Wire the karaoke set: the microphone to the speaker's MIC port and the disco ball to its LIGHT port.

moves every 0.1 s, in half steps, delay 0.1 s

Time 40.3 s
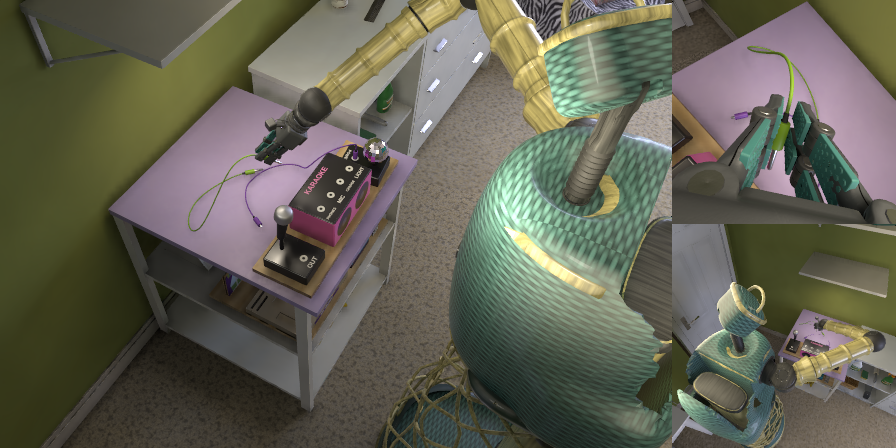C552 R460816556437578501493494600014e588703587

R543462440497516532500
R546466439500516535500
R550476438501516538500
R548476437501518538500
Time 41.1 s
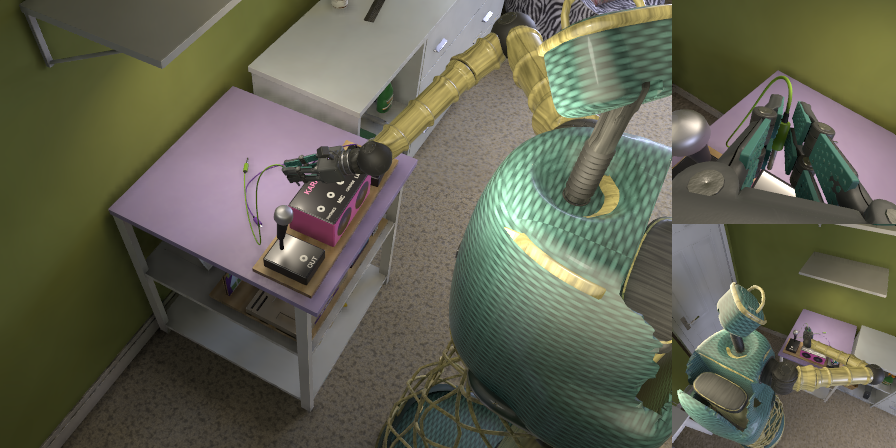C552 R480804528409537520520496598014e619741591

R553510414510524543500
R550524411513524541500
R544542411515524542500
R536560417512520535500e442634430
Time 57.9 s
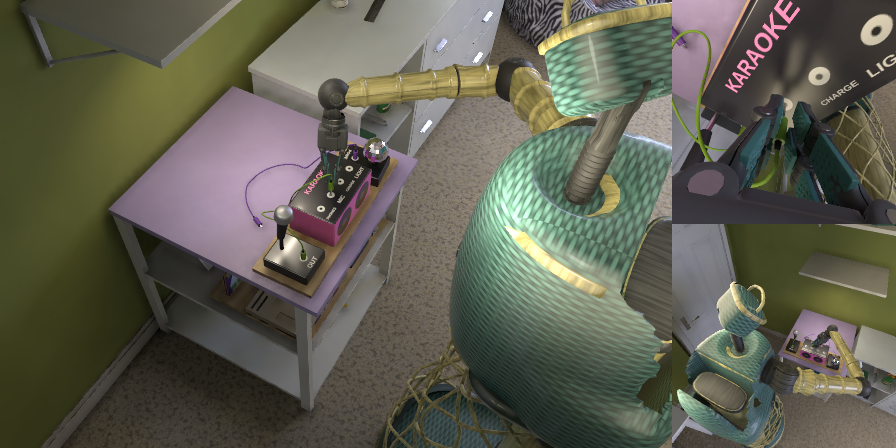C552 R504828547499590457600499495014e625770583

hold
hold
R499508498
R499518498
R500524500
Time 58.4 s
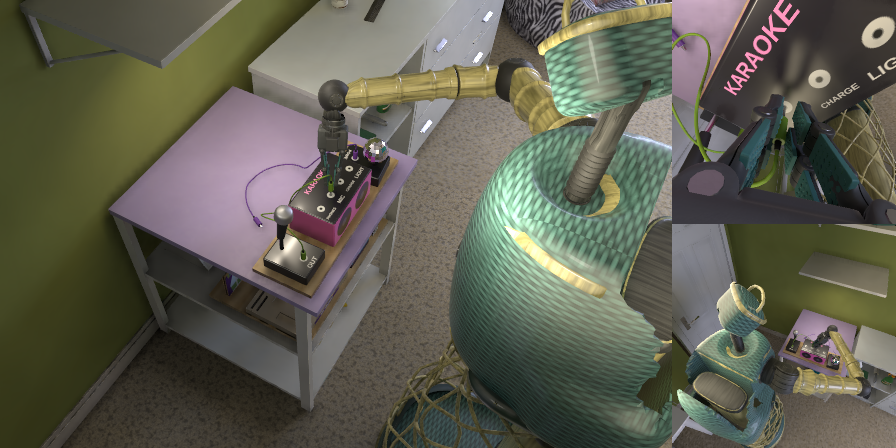C552 R504829547499590457600499495014e625770583

R500526500
R500524500502502501500
R501528498
R501530498
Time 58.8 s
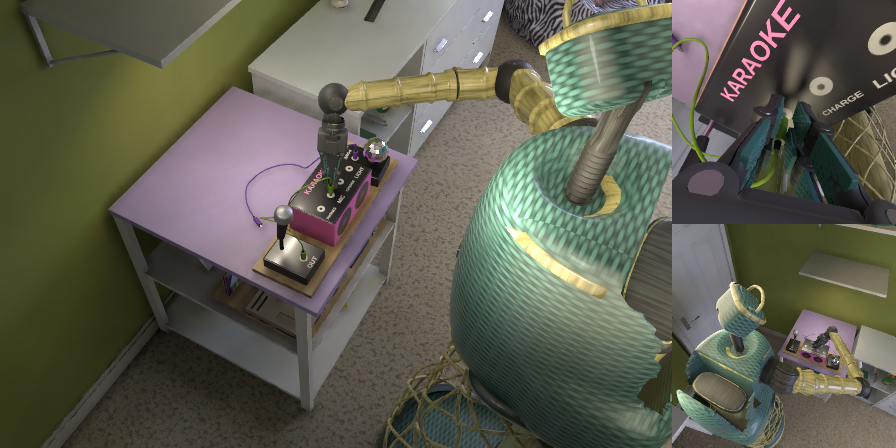C552 R504832547498590457600500495014e625771582

R501522498
R501516498
hold
hold
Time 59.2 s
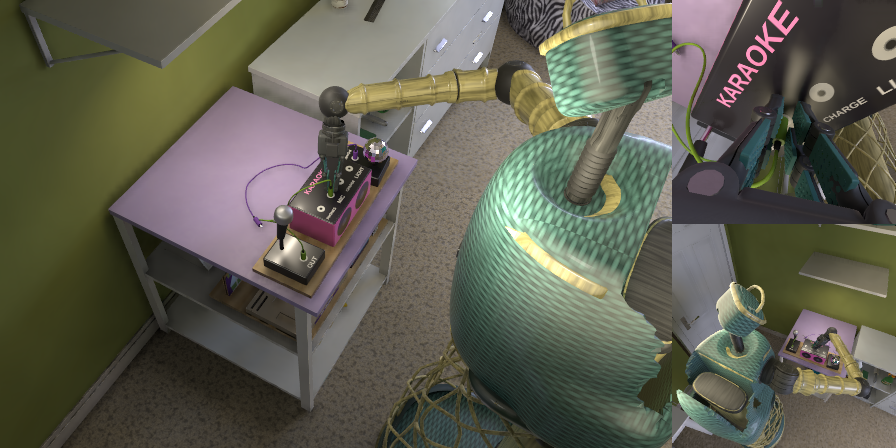C552 R504834547497590457600500494014e625771582

R501506498
R501498498e501506498
R501496498e501506498
Re498500499
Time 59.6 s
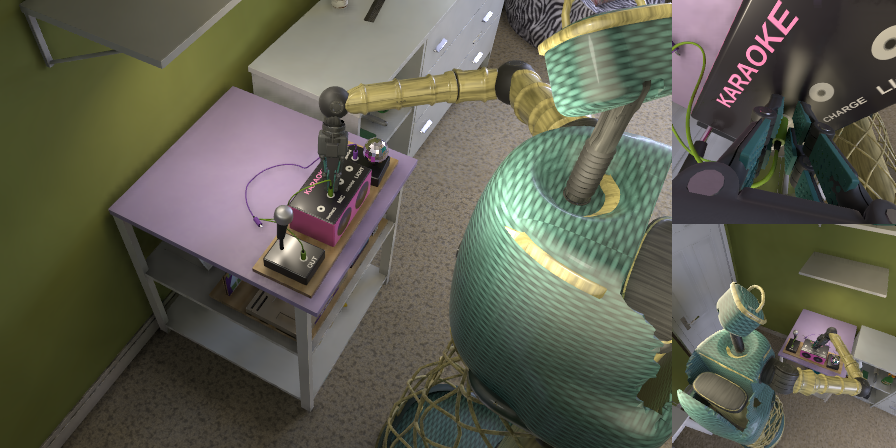C552 R504834547498590457600500494014e625772582

hold
hold
R500496500
hold
R500496500500500500517
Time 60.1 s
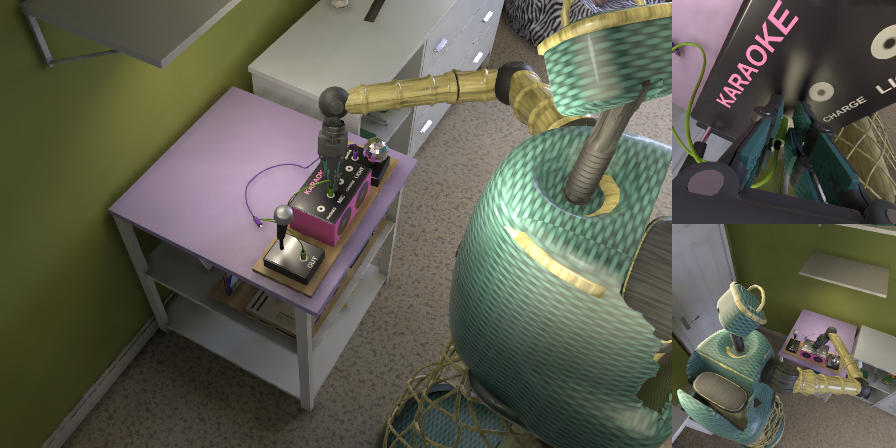C552 R504834547498591458600500494014e625772582

hold
hold
hold
hold
R500492500
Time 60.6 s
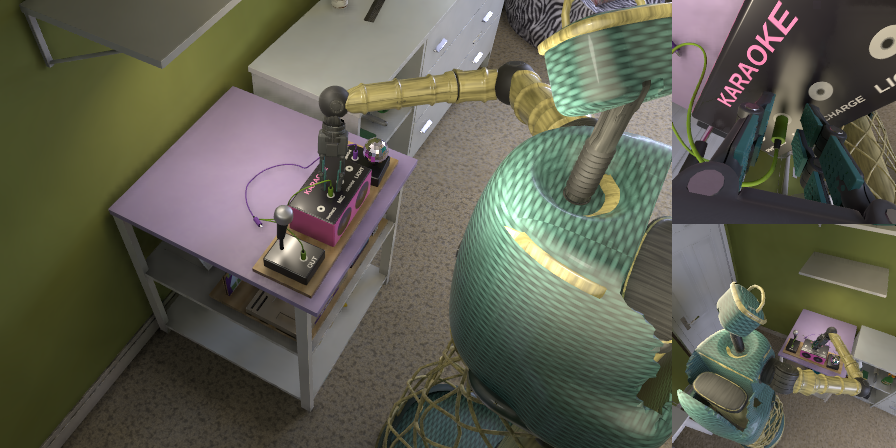C552 R504834547498591458600500494031e625772582

R500482506
R497460524502496501500
R491444543504492499500
R468440564513482500500e458478508
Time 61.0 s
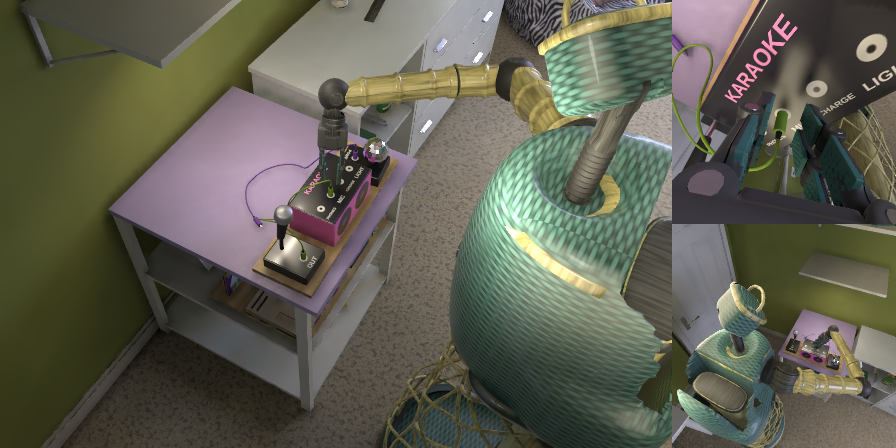C552 R504828551498591459600500496031e625769583

R440450574518470501500e422484504
R405476557522462503500e387492493
R383502529524460503500e365498482
R374524502524460505500e364506472
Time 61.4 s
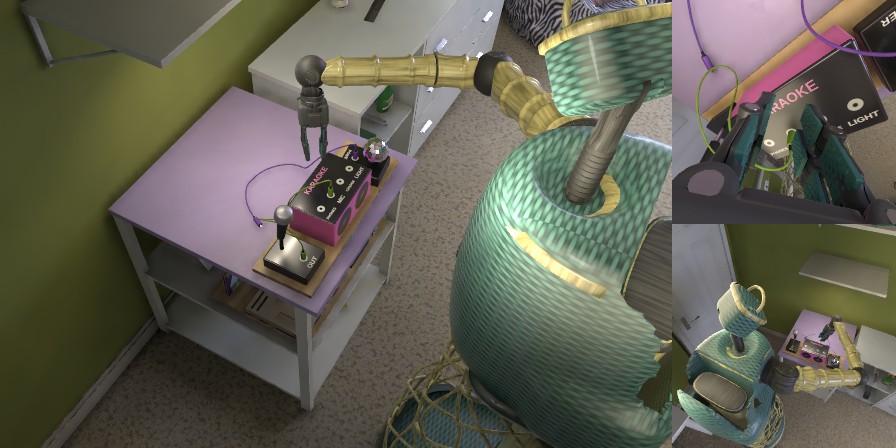C552 R489820564505596471598501519031e610766584

R376536483523462507535e373510464
R386548464522464509500e387514458
R395560447522466511500e401516456
R408574437520470510500e416526452
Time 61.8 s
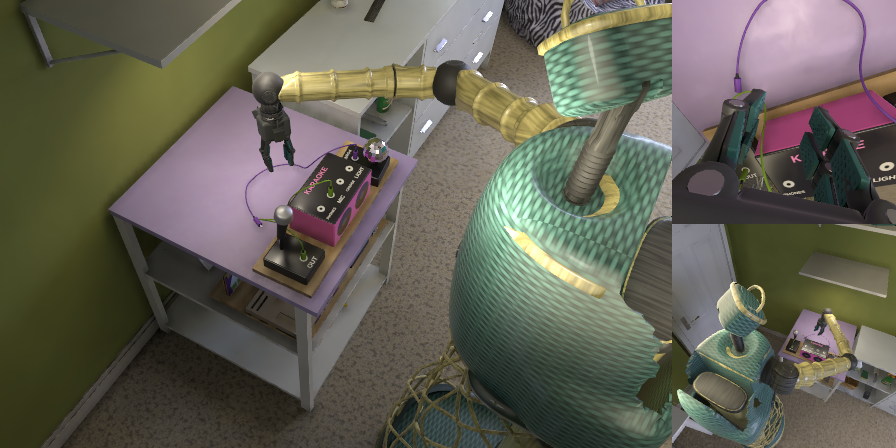C552 R463828560506599487589500545062e583768576

R424584433516474509500e433536451
R446592438512480510500
R466592446508486509500
R482576461507492506500
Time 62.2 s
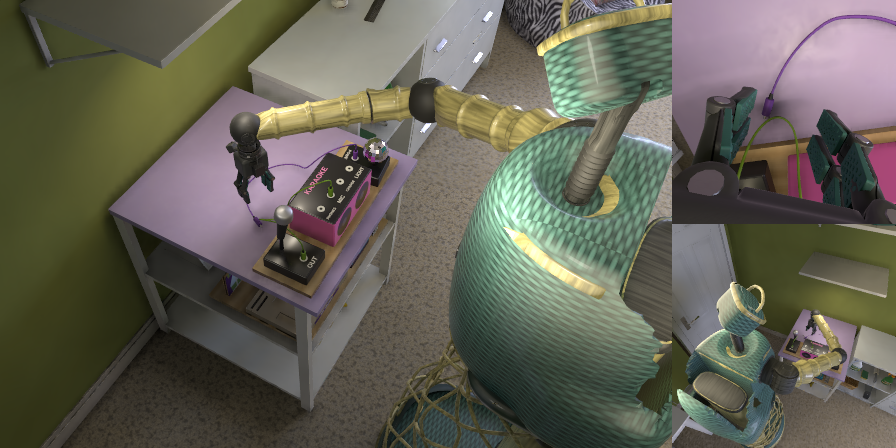C552 R449847547502600498580500560066e567774566

R492556472505494504500
R496532484
hold
R501500498499500502500
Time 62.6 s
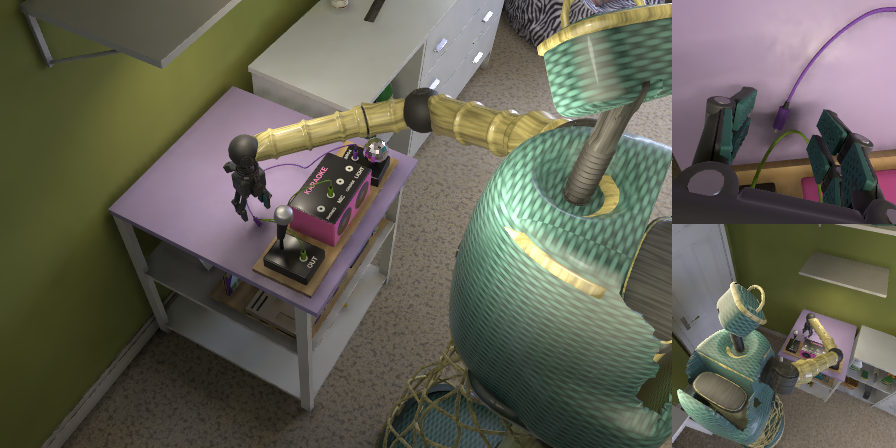C552 R447857542500600500578499563066e564778562

hold
R500502500500502500464
R497514503500506500500
R496530507500510500500e500518487
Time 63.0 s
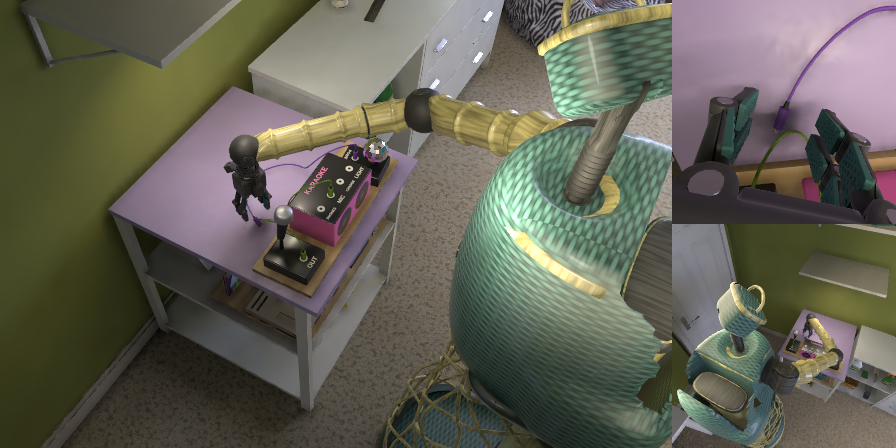C552 R447857542500600500579500562054e564779562

R498538508500510500500
R499538504500508500500
R502534499
R504528495
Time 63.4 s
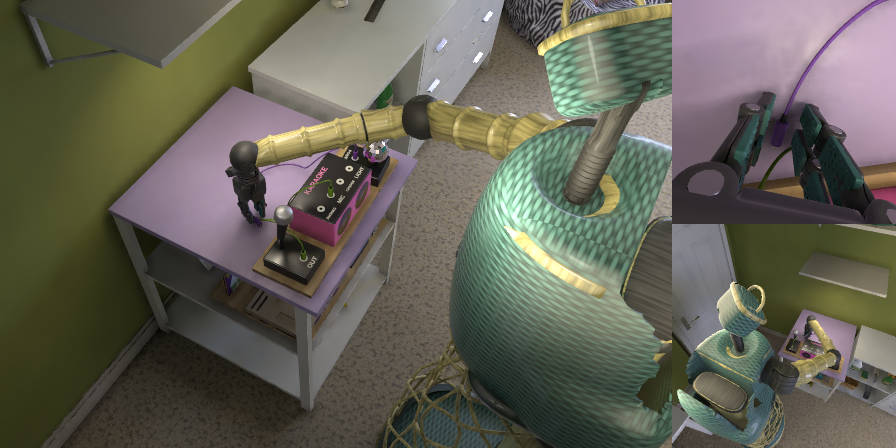C552 R446865544500600500582500557030e563782559

R504520493
R505514491
R504508495
hold
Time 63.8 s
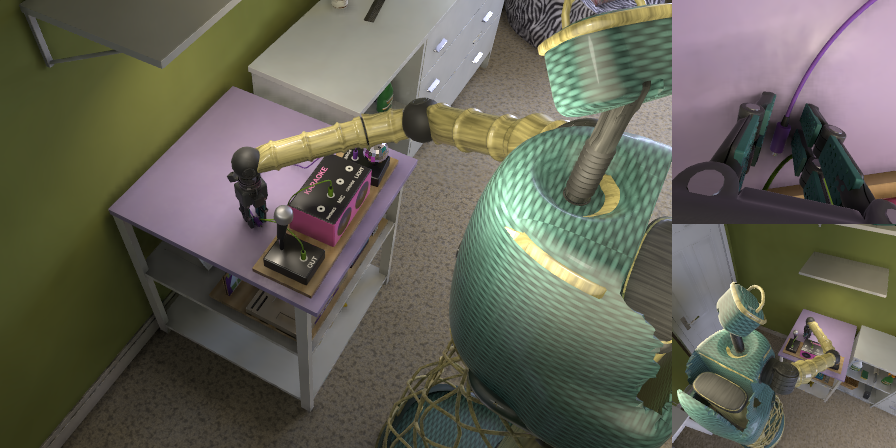C552 R447868543500600500582500557030e564784558

R503508497500500500470
hold
hold
hold
hold
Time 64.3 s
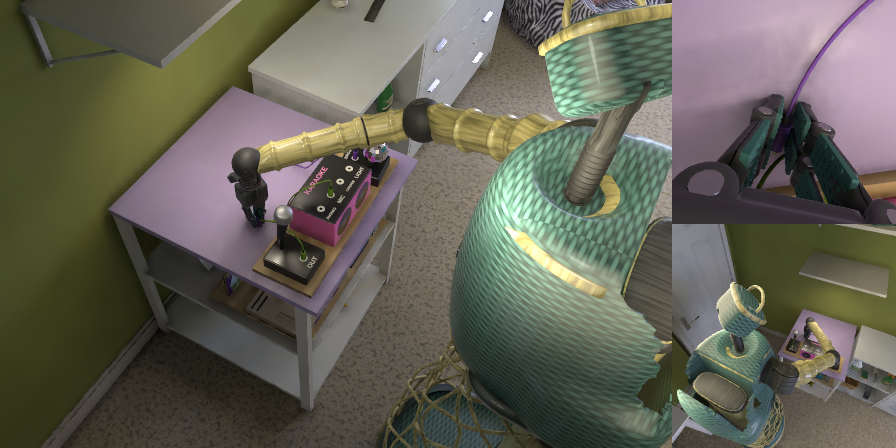C552 R447868542500600500582500557014e564784558

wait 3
R498502501
R494496507
R490494512
R489490516
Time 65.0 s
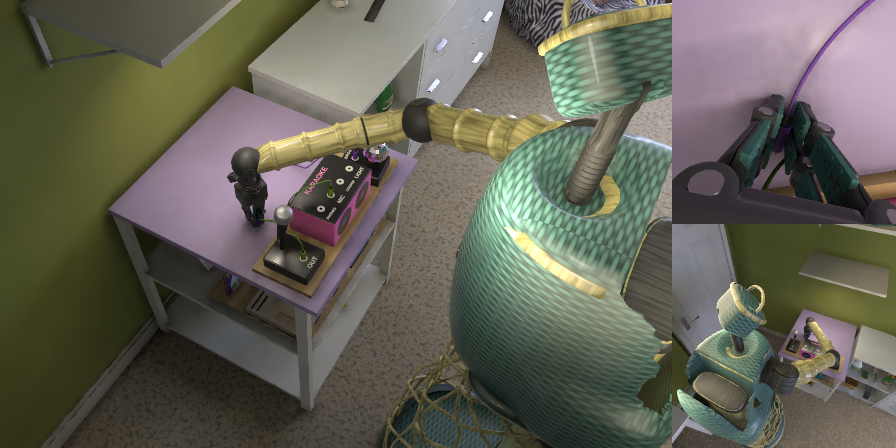C552 R447868543500600500582500557013e563784558

R490468514
R493440508503500503500e506480516
R505410506510498507500e523470534
R520392504519496512500e540460548
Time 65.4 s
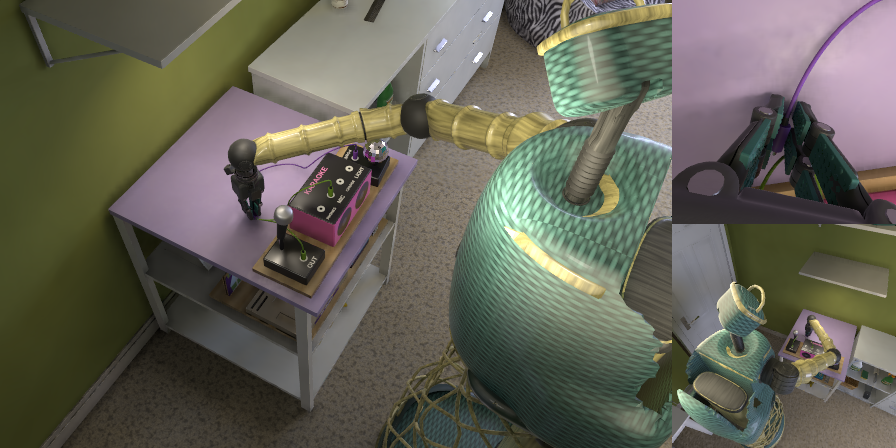C552 R445863545500600500582500557013e563781560

R535384508525496516500e556454557
R551390511528496519500e569456556
R565400513533496522500e583460556
R576410517534494525500e593462553
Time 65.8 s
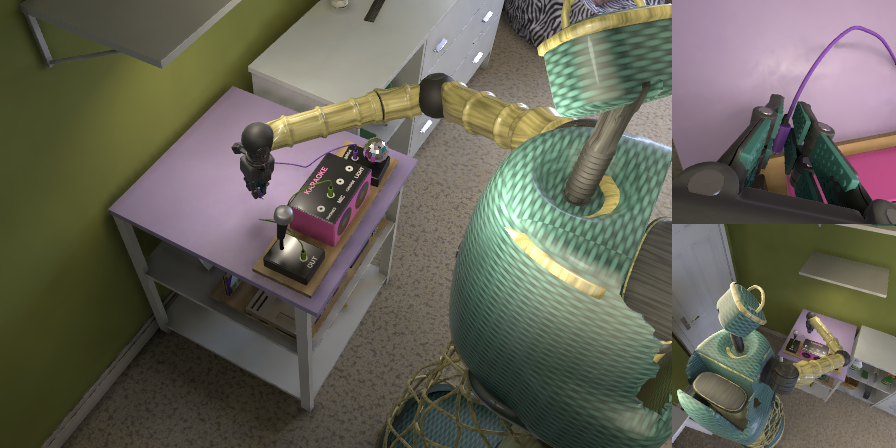C552 R452838547487597518581500559013e575772571

R586424520536494527500e603470548
R593434524538494528500
R599446524539494529500
R599456524541494531500
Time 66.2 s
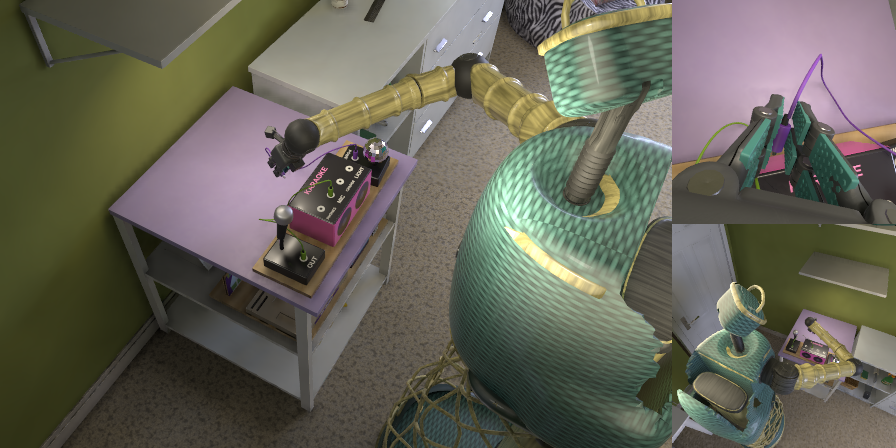C552 R470820552466584542578500563013e597764582

R599466524540494533500
R601476526538494532500e622492510
R599488526538494532500
R597496525540494535500
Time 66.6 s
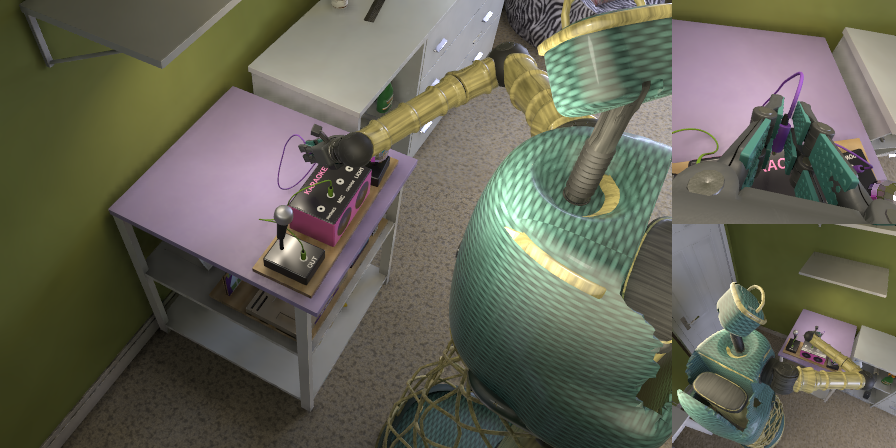C552 R491812557447559560575500566013e623760587

R591508523538494534500
R584520521538494534500
R570534517534494531500
R554544514531494528500
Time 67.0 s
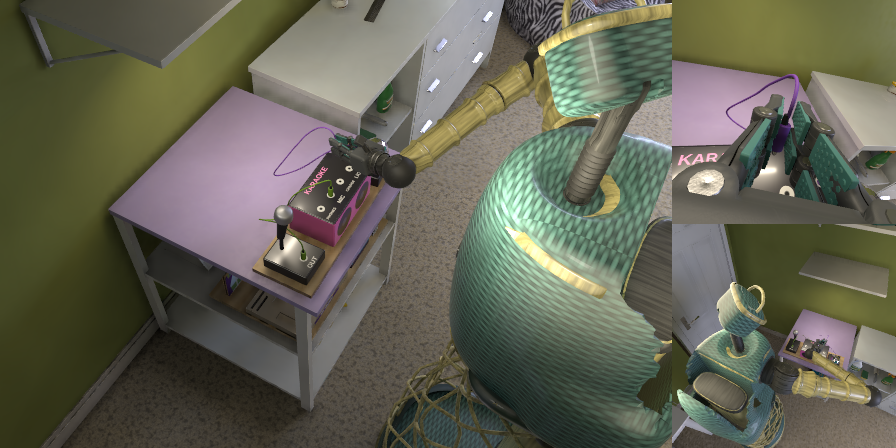C552 R511813562433526569572500569013e644759585

R533544508523496521500
R516542503516498515500
R506526500e498524491
R502510499503500503500
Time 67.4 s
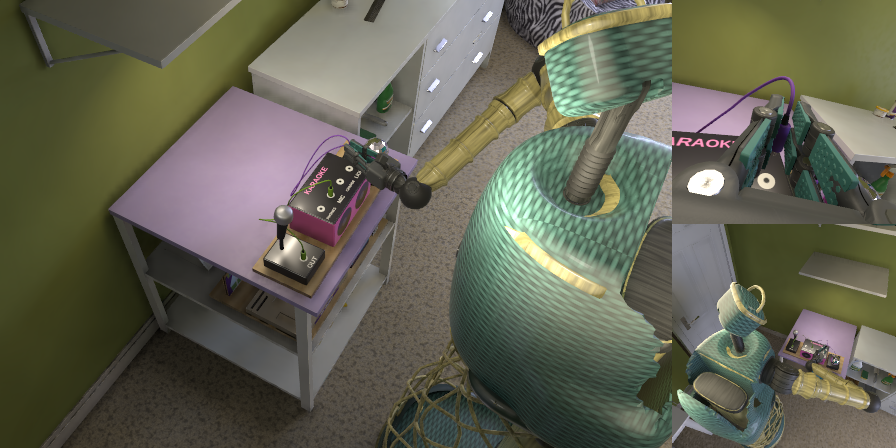C552 R519822565428502570570500572013e649764583

hold
hold
R498500499
hold
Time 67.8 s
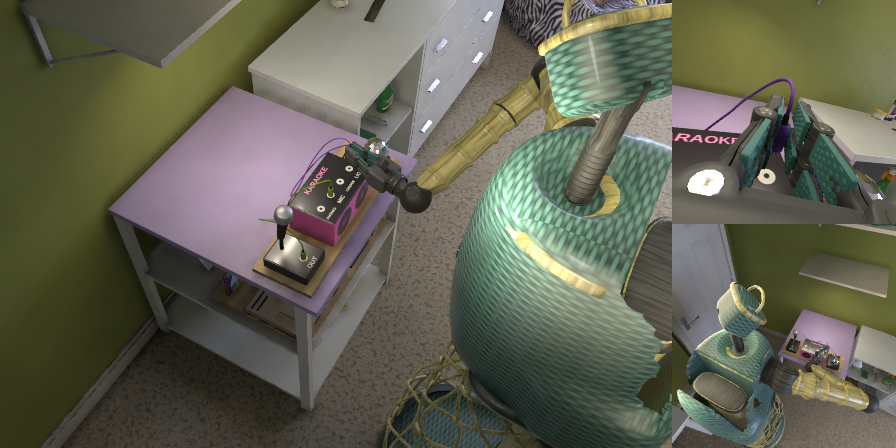C552 R519823565428500570570500572013e649765582

hold
hold
hold
hold
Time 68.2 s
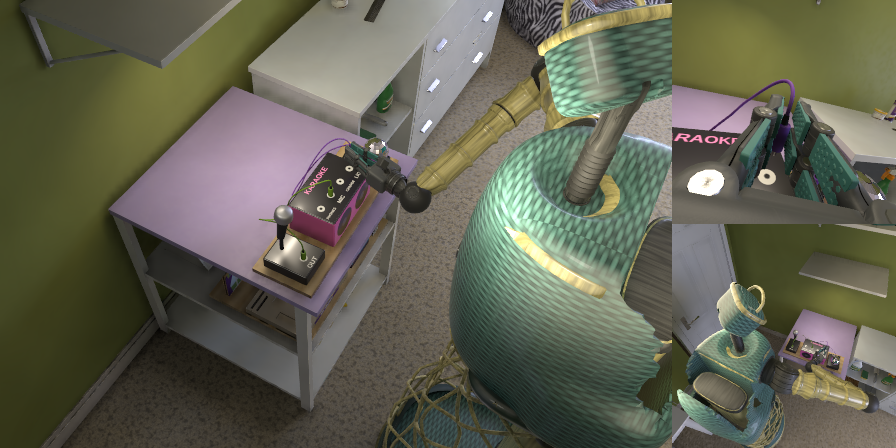C552 R519823565428500570570500572013e649765582

hold
hold
hold
hold
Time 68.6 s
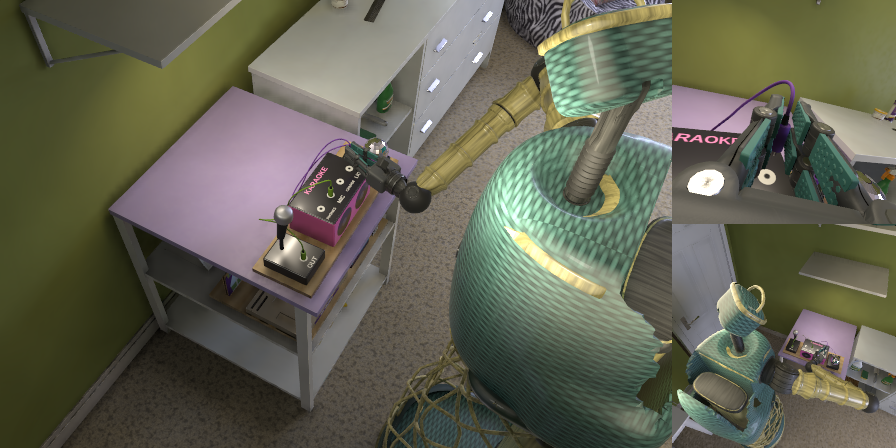C552 R519823565428500570570500572013e649765582

R499520502
R499538504
R499536502
R498524499
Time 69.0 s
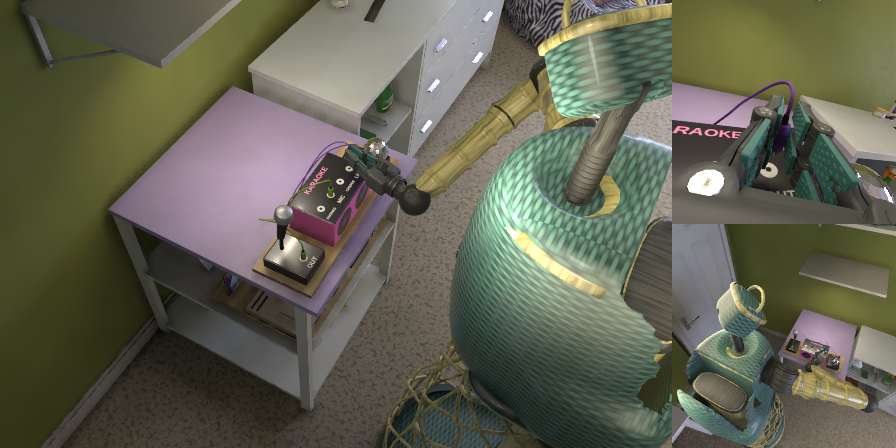C552 R519827565428500570570500572013e648767582

R498518499501500498500
R501514498
R501516498
R500518500
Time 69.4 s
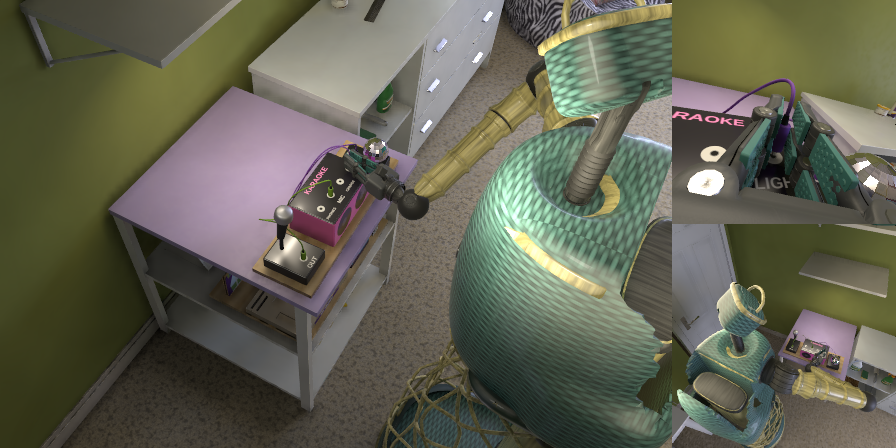C552 R519832565428500570570499572013e647769581

R500514500
hold
hold
R500514500
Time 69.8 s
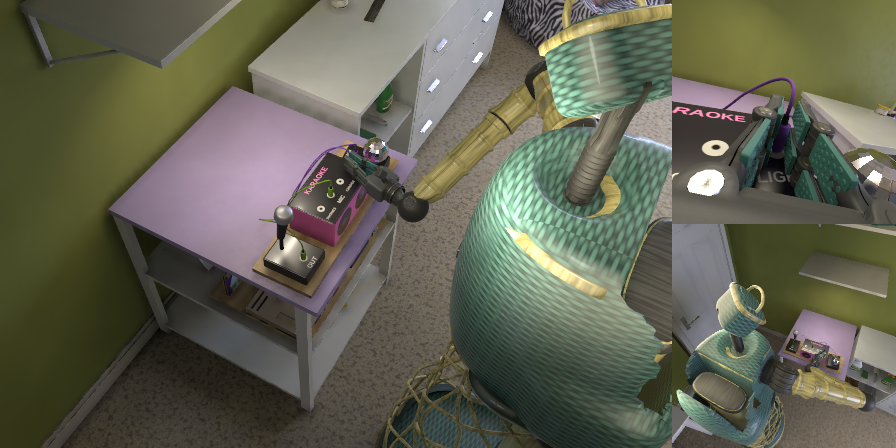C552 R519833565428499570570499572013e646770581

R500520500
R500522500
R500520500
hold
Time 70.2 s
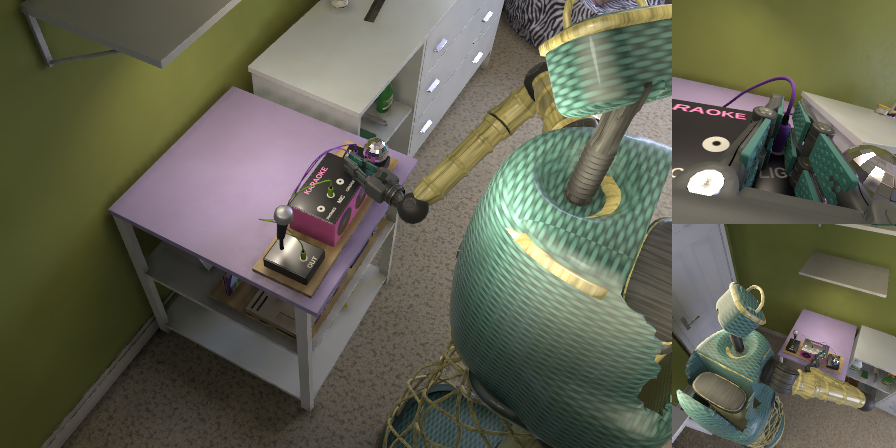C552 R519834565428498570570499572013e646771581

R499522502
hold
hold
R500510500
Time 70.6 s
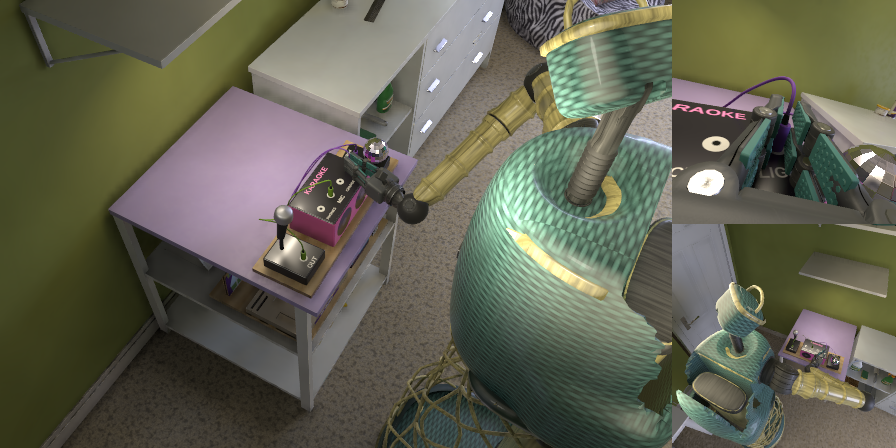C552 R519834565428497570570499572013e645771581

R500500500
R500496500
hold
hold
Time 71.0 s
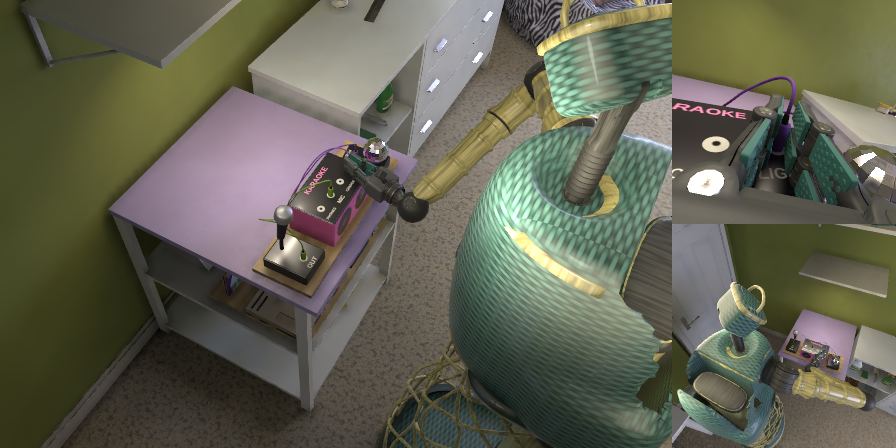C552 R519834565428500570570499572013e646770581

R500498500497500497500
R498500499493500494500e508496500
R500502500492500491500
R500506500492500491500
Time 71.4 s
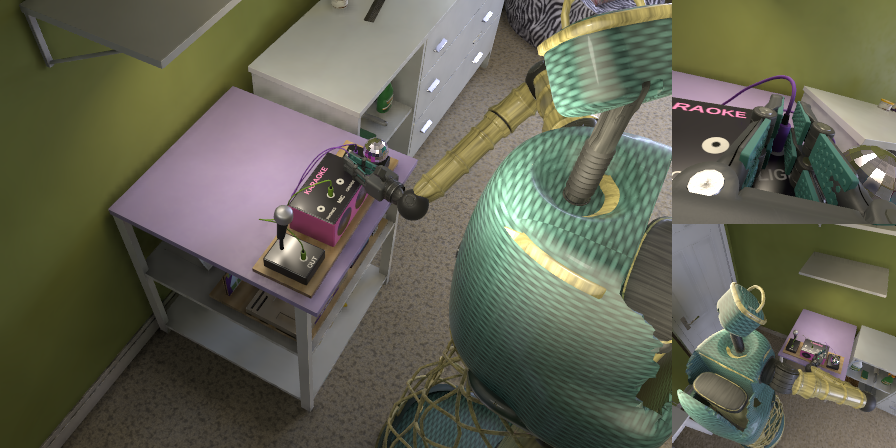C552 R519834566428504570570499572013e647769581

R501510498
R501516498
R502518499
R502520499
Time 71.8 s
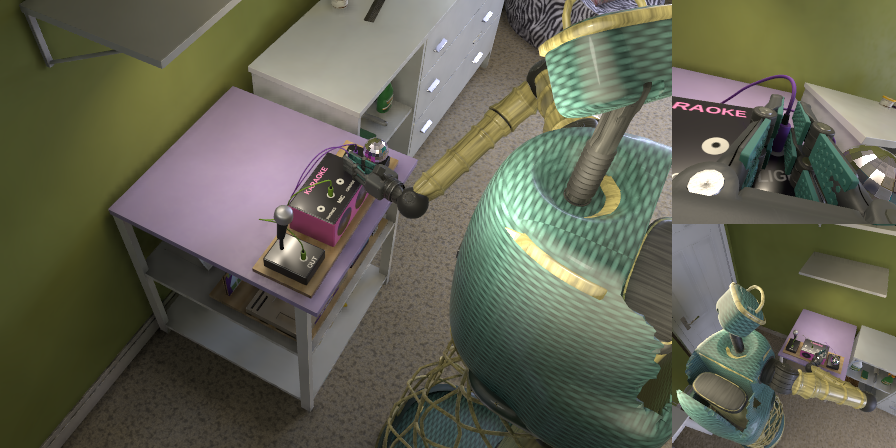C552 R518834566428506570570499572013e647769581

hold
hold
hold
R501510498
R501500498
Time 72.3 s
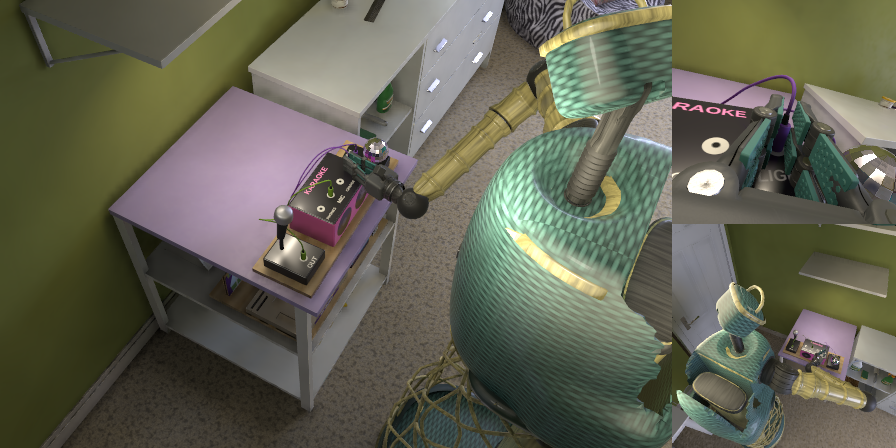C552 R518834566428506570570499572013e647769581

R501496498
hold
hold
R501500496503500503500
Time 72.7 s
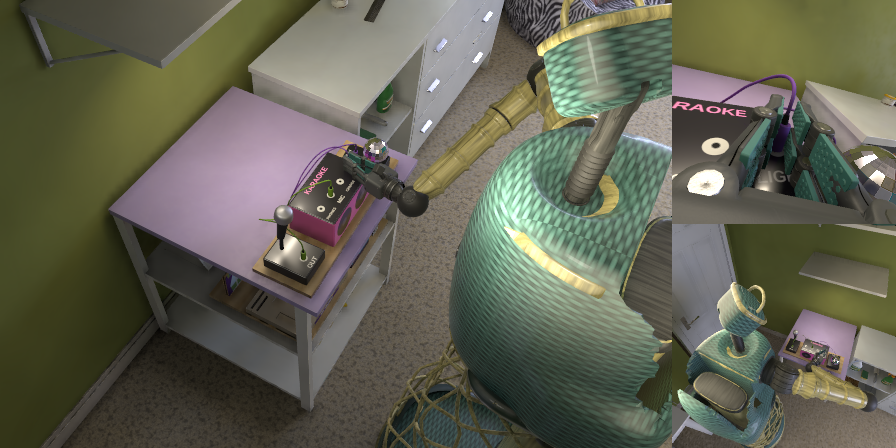C552 R518834566428508569569499572013e647768582

R503504497507500506500
R501508496508500507500
R501510496507500506500
R501512498503500503500
